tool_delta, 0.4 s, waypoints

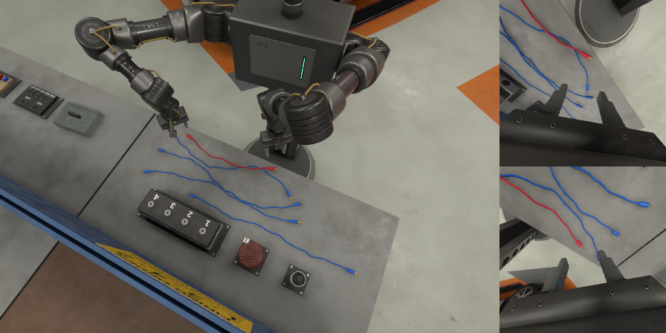R -345 976 627, -7 98 16, -91 0 -41, 56. L 63 968 498, 2 99 -13, 98 0 21, 56. Base. Camera 1191, -4 91 41, 100 4 0

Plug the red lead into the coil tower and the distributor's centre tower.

R469487563495500471500 L518499550489497424500 B500500500
